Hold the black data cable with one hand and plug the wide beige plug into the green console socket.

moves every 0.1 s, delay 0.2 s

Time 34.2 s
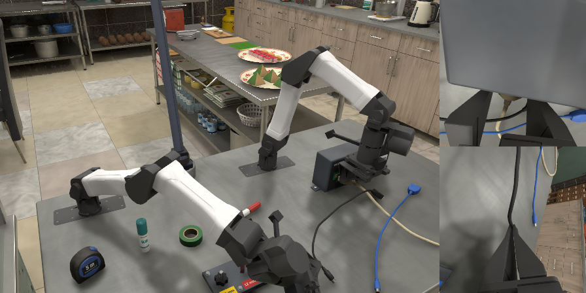C530 R560663388581553524558420484003 L600658468500600503585499552052

L492500508506502501500
L489500504506505501500
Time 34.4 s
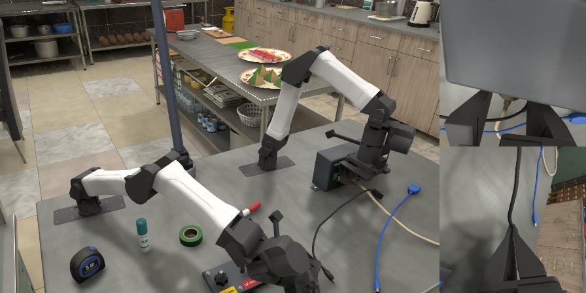C530 R560663388581553524558420484003 L600658469499600500584501554052

L488500503505505501500
L491501506504502502500
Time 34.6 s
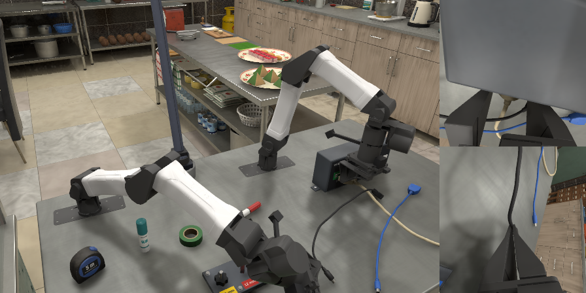C530 R560663388581553524558420484003 L600658468499600500584501554052

L496501514503497503500
L498501518503494503500
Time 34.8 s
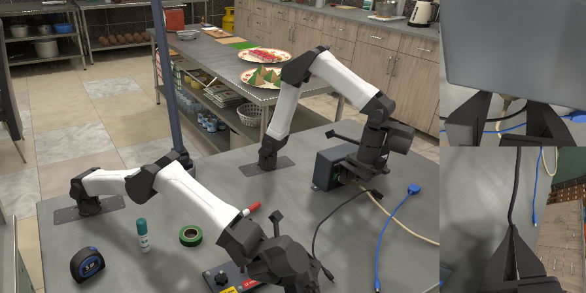C530 R560663388581553524558420484003 L599658468500600502586499551052

L498501518503494503500
L498501519504495502500
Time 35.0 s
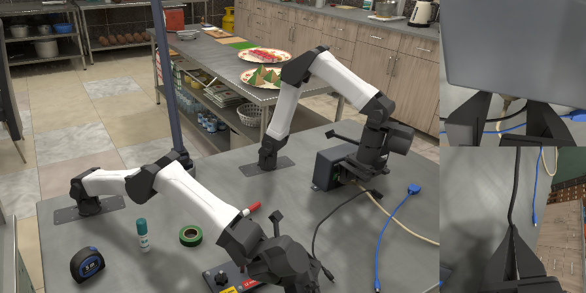C530 R560663388581553524558420484003 L600658468500600502586499552052

hold
hold
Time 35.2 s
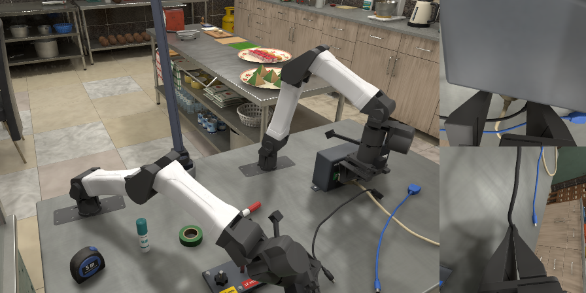C530 R560663388581553524558420484003 L600658469499600500584501554052

hold
L487500529512496506500
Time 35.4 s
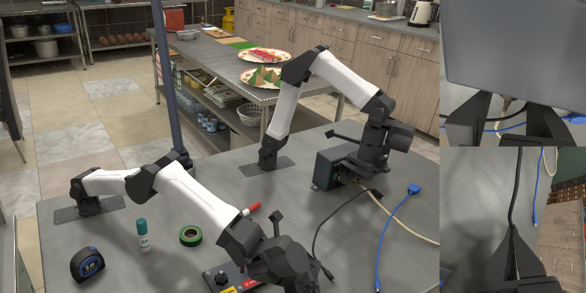C530 R560663388581553524558420484003 L600658469499600499584501555052

L477499539517495510500
L467495549521494514500
L458491558526493518500
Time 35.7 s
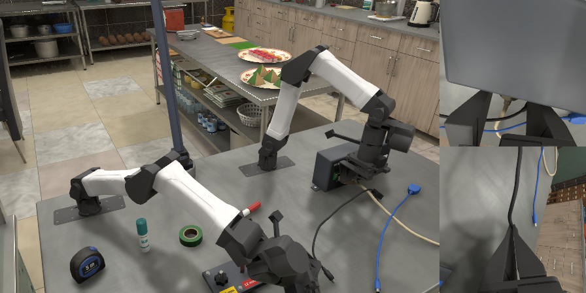C530 R560663388581553524558420484003 L600658469499600500583501555052

L449485567531493522500
L441479576536492526500
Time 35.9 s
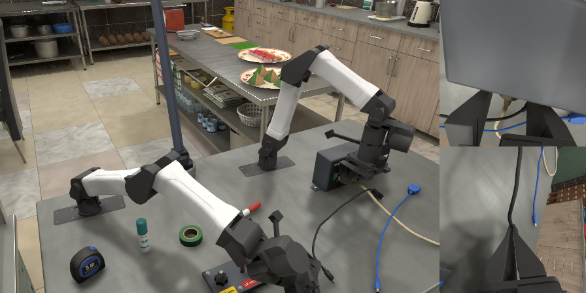C530 R560663388581553524558420484003 L600658469499600500583501556052

L433472584541492530500
L426467590545494534500
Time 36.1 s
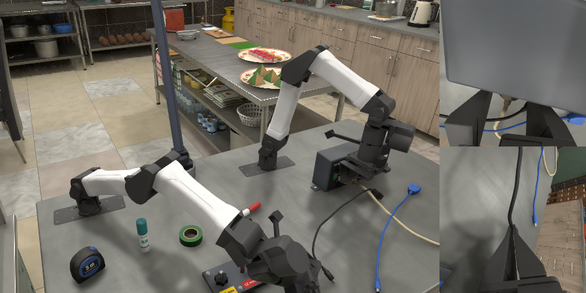C530 R560663388581553524558420484003 L600658469499600500582501557052

L424465591544503536500
L424465591543511537500
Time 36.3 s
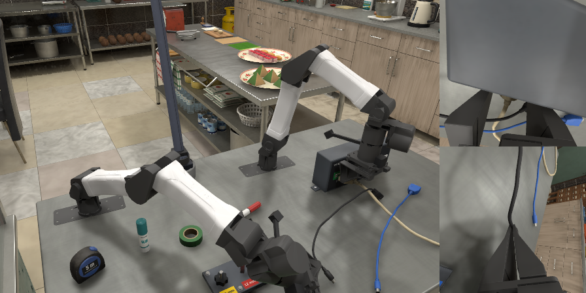C530 R560663388581553524558420484003 L600658470499600502580500560052

L424465591542519538500
L426464590541521539500
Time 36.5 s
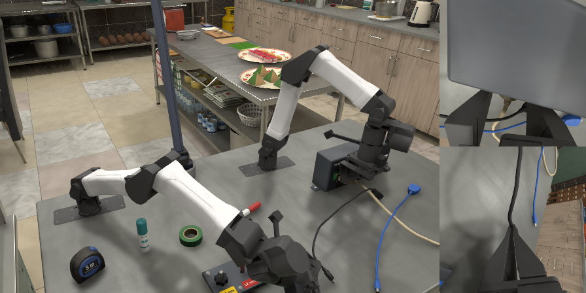C530 R560663388581553524558420484003 L599658470499600502581500559052

L428464590542510537500
L428465590543496534500
